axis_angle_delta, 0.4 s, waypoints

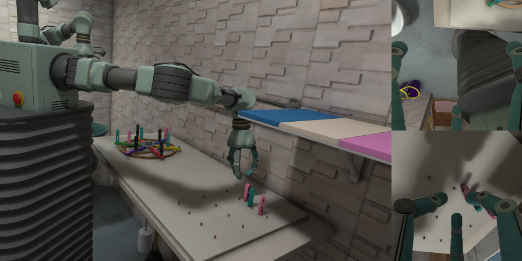R 185 -748 941, -7 -16 -98, -55 -81 18, 32, tips 0 -24 146, 20 12 146, -21 12 146. L 326 53 1165, 0 0 -100, 0 -100 0, 142, tips 0 82 147, 71 -41 147, -71 -41 147. Base. Camera -641 -867 1279, 91 33 -25, 36 -93 10

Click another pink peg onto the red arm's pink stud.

right position: -1.0 -2.8 -0.9; rotation: 0.04 0.18 0.98 9.2; thumb: 0.0 0.0 0.0; index: 0.0 0.0 0.0; middle: 0.0 0.0 0.0
left position: 0.0 0.0 0.0; rotation: -0.75 -0.62 -0.20 0.1
base: 0.0 0.0 0.0
